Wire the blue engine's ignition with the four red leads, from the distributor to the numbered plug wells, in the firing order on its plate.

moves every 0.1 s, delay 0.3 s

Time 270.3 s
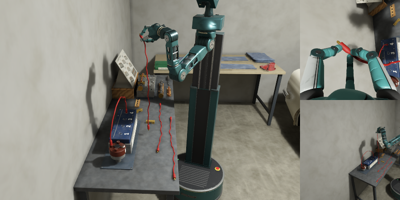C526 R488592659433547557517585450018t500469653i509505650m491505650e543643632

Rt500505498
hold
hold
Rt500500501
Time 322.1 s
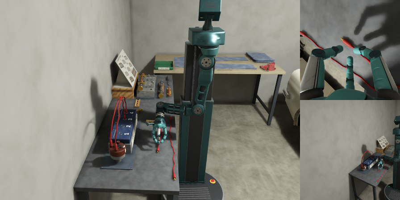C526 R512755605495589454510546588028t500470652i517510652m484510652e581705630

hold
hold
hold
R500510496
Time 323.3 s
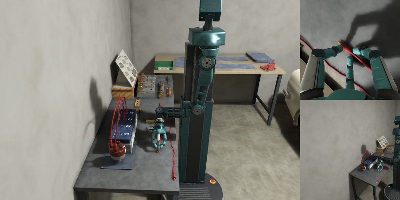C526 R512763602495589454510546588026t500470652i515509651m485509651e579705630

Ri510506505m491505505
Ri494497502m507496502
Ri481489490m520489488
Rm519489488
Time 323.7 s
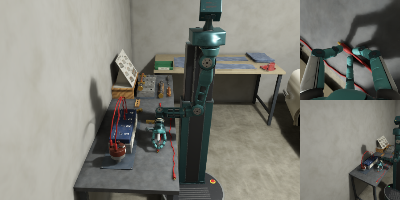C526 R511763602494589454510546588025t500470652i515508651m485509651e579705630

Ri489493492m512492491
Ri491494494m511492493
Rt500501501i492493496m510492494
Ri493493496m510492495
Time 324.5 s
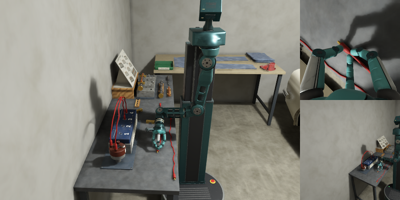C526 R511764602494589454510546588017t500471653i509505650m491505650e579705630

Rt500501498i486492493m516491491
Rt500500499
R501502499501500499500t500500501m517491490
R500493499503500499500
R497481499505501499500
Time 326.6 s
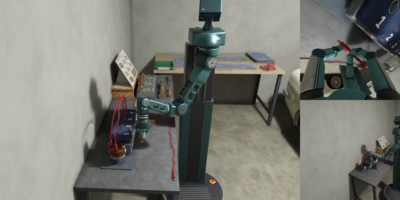C526 R485729588493591540492459591016t500471652i509505653m491505652e544690608

R475484484513479504500
R469485490511478502500
R462488497507478500500
R458492502504479498500
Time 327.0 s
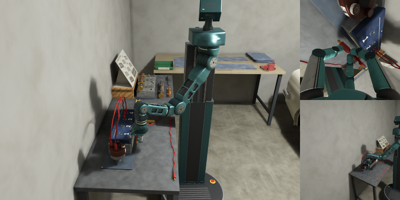C526 R476722578475579555471439574016t500471652i509505653m491505652e538682595

R460495505501483497500
R466497505500486496500
R474498503499490497500i483490491
R482499502499493498500
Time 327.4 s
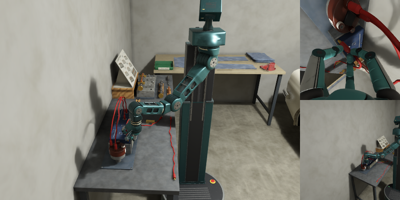C526 R461717576458573554452432555016t500471652i509505653m491505652e531672591

R490499501500496499500
hold
hold
hold
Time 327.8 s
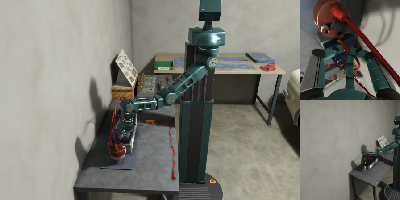C526 R449716578453575546441434547016t500471652i509505653m491505652e523664592

hold
hold
hold
hold
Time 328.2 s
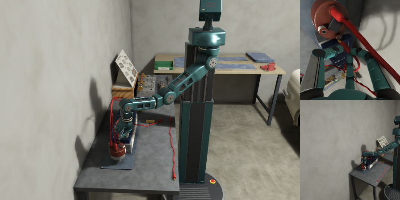C526 R448716578453575546440434546016t500471652i509505653m491505652e523662592

Rt500510500
Rt500513500
hold
Rt500509500
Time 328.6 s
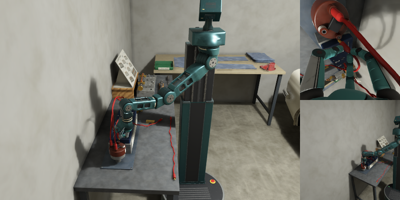C526 R448716578453575546440434546016t500471652i509505653m491505652e523662592

Rt500509499
Rt500509498
hold
Rt500503498
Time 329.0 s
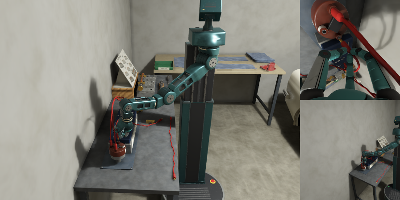C526 R448716578453575546440434546008t500483653i509505653m491505652e523662592

Rt500498498
hold
hold
Rt500493503
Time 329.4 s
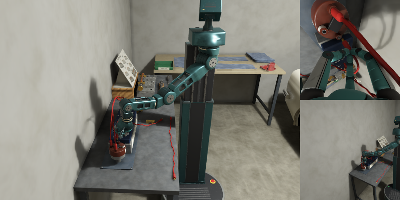C526 R448716578453575546440434546003t500489652i509505654m492505652e523662592

Rt500491505
Rt500491505
Rt500499501
Rt500504499i483490491
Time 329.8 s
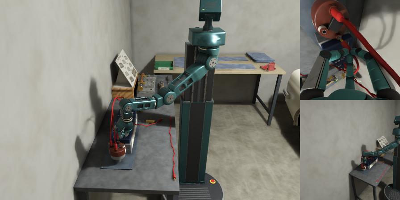C526 R448716578453575546440434546006t500486651i509505654m492505652e523662592

Rt500505498
Rt500504498
hold
Rt500503498
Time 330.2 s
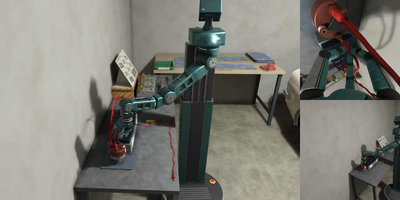C526 R448716578453575546440434546009t500480654i508505654m492505652e523662592

Rt500503498
R501501500503497502500t500503498
R502502500508492504500t500501499
R503503499511490505500t500499501
R503502499511489505500
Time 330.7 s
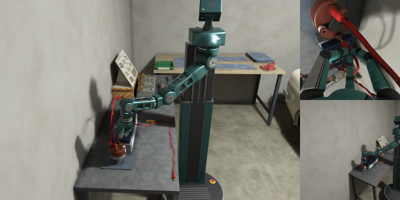C526 R448716578453575546440434546006t500485652i508505654m492505652e523662592

R502503499511489506500t500498502
R503504500511490506500
R502503500507493504500t500498501
hold
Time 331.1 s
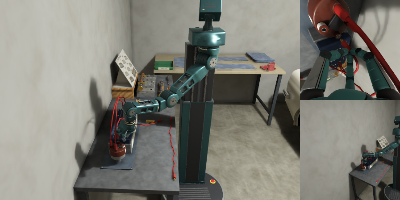C526 R449717577443566548439426530006t500485652i508505654m492505652e527667590

Rt500498500
hold
Rt500500499i482490491
Rt500501500
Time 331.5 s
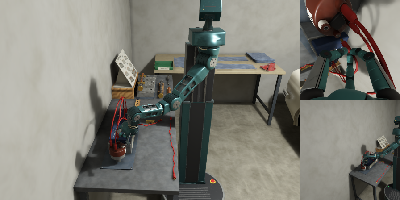C526 R449718577434558548441421515007t500484653i508505654m492505652e531672590

hold
hold
hold
R500499500501500500500
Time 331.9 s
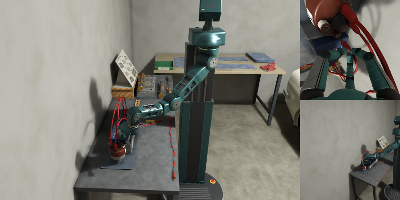C526 R449718577435558548441421516007t500483652i508505654m492505652e531672590

hold
hold
hold
R501501499499500498500
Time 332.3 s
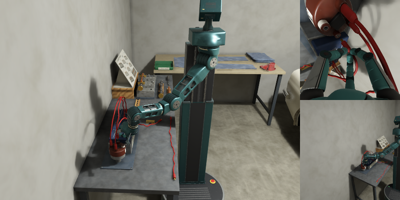C526 R449718577435558548441421515006t500484653i508505655m492505652e531671590

R502503498498500496500
R501505499498500497500
R500506499
R500509500
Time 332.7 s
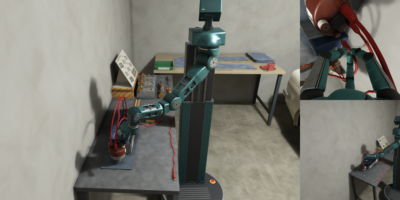C526 R449718577435559548440421515006t500484653i508505655m492505652e531671589

R500510500
R501507500
hold
hold
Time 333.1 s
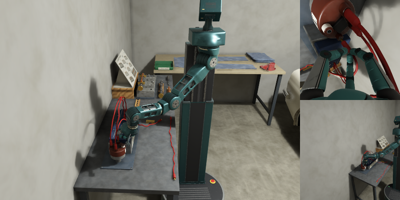C526 R449721577437561547438423517006t500484653i508504655m492505652e530670589

hold
hold
hold
R500501501
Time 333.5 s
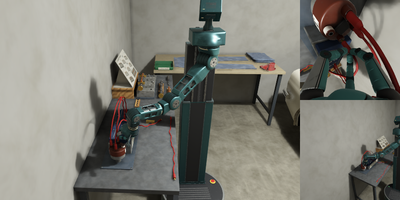C526 R450722577436561547439423517006t500484653i508505655m492505652e530670589

R500501501499500499500
R500501501495500498500
R500501501491500496500
R500501501489500495500
R500503502489500495500
